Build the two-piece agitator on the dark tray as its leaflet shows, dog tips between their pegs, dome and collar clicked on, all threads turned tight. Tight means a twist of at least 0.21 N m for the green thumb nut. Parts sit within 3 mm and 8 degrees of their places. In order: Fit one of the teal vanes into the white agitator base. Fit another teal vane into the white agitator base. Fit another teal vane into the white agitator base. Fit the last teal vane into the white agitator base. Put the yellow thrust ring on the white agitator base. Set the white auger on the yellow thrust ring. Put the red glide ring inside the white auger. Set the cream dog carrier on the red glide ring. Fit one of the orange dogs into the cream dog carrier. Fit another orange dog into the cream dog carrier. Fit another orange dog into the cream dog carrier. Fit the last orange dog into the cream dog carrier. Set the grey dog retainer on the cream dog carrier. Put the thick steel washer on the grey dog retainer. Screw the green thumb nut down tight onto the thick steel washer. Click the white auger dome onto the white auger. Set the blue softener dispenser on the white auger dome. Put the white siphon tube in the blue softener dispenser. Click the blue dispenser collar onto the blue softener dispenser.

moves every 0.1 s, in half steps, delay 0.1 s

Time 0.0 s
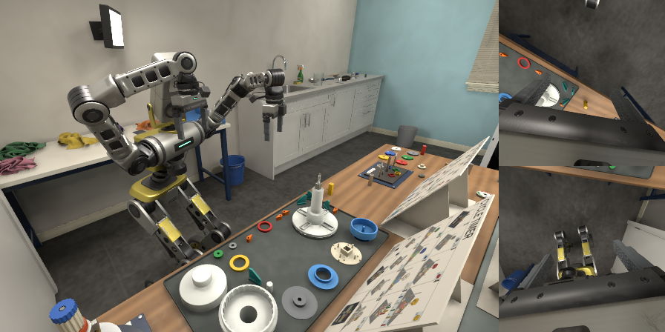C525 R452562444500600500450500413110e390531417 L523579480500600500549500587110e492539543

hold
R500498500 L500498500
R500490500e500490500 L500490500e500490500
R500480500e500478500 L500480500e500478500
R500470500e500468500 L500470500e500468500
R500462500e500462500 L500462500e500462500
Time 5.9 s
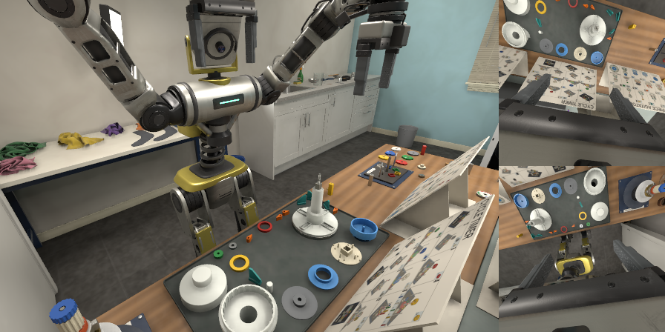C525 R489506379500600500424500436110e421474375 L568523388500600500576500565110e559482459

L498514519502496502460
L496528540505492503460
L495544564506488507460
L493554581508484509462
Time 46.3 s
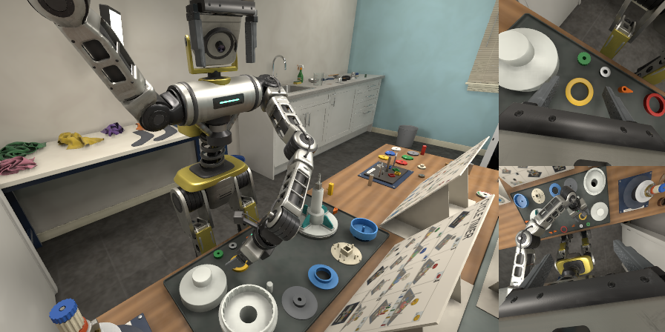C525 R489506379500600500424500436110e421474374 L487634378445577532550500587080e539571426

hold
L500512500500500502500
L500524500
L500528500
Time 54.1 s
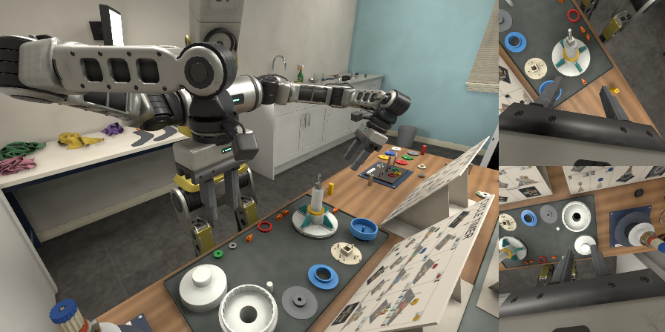C525 R486562330500600501428500430032e417505349 L581587429458591504508499600070e590545497

R498602464 L515480599500482471500
R497604468 L501480602501484475500
R499606476500498500500 L493482602501486477500
R498606482e517554484 L491482602501486477500
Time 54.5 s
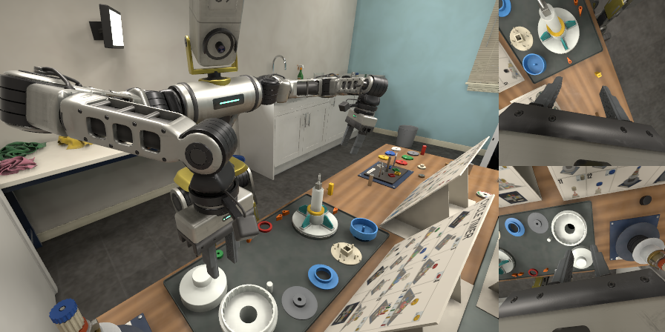C525 R486584322500600500429500430032e418516345 L586582450478598499495500600070e583539521

R499604488 L490482598504486479500
R498598492 L489482592504486481500
R499580496 L491486573503488485500e435482561
R500556498 L495490552502492489500e450494543
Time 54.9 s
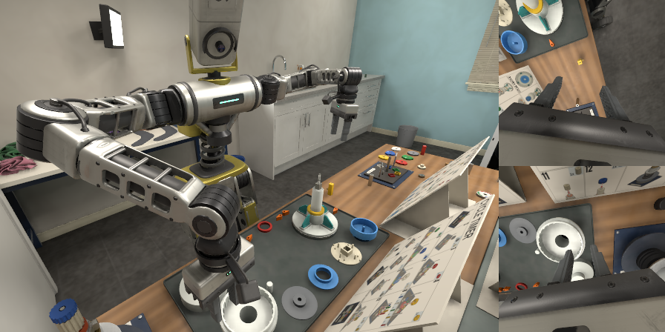C525 R485607319500600501430500429032e422527342 L584578472495600499484500599070e568531542

R502528500 L498496527
R502508500
L500500502502500500500
L500500500
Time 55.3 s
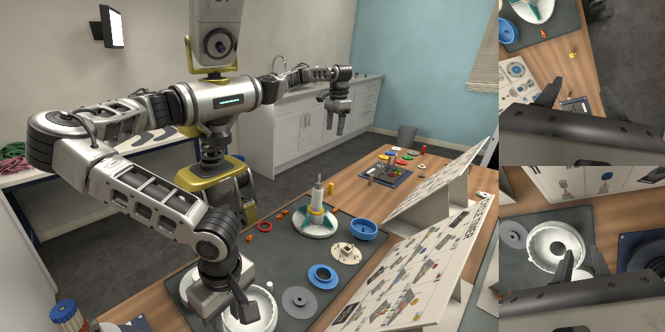C525 R485615319500600500430500429032e424530342 L583577479500600499480501598070e561530547

hold
R500502500
R498512500
R498522502498500500500
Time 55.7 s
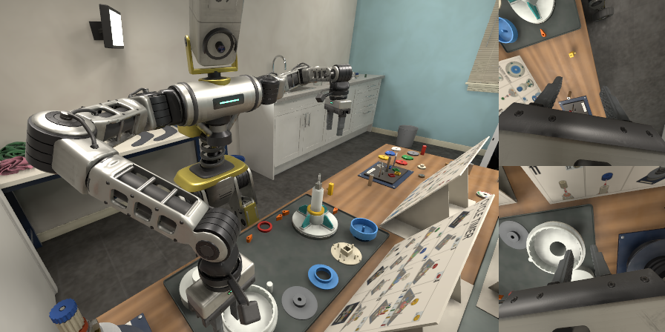C525 R486615319500600500430500429032e424530342 L583577479500600500480500598070e561530547

R498526502
R498524502
R500524500
R500522498
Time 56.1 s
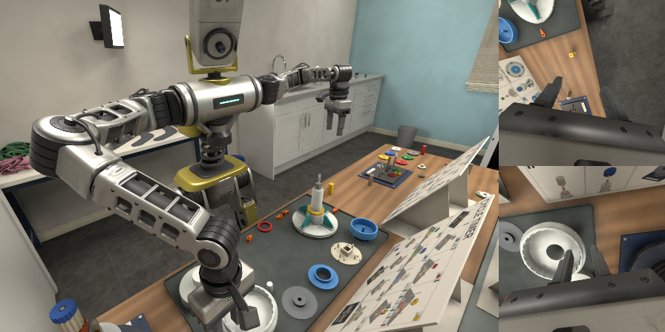C525 R485620319500600500430500429032e424532342 L583577479500600500480500598070e561530547

R500514500
hold
hold
R500500500500500500468
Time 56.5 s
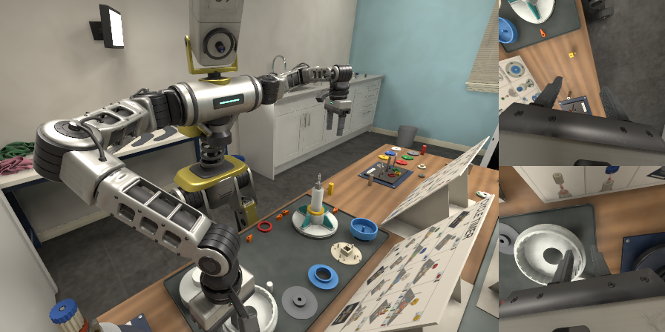C525 R485623319500600499430500429032e425534341 L583577479500600500480500598070e561530547

hold
hold
hold
R500496500
R500476502
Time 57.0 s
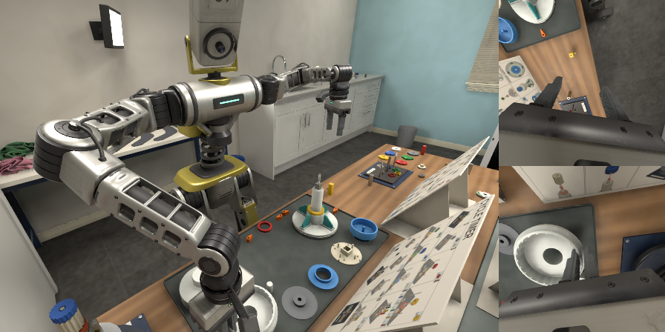C525 R485623319500600499429500429009e425534341 L583577479500600500480500598070e561530547

R503450503
R511426514
R521414530e493454506
R536422554e509456504
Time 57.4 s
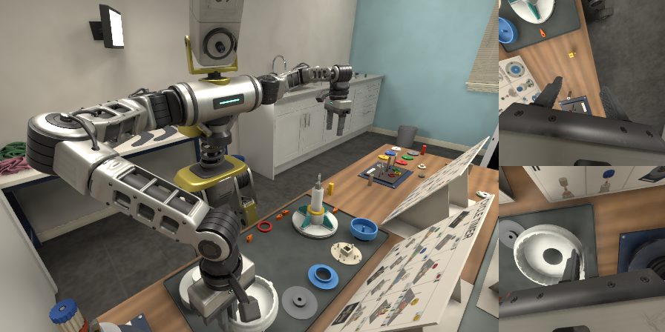C525 R486614321500600499430499429009e423530342 L583577479500600500480500598070e561530547

R548438574
R554450582
R557456586
R558460588
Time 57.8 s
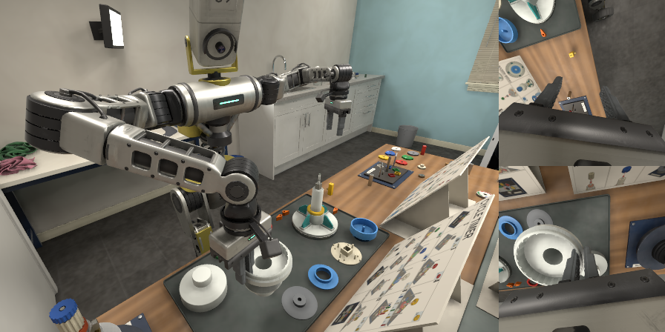C525 R495599335500600499430499429009e427522343 L583577479500600500480500598070e561530547

R557460586e555472507
R557460586e557470510
R558458588e563470515
R557460586e565472519
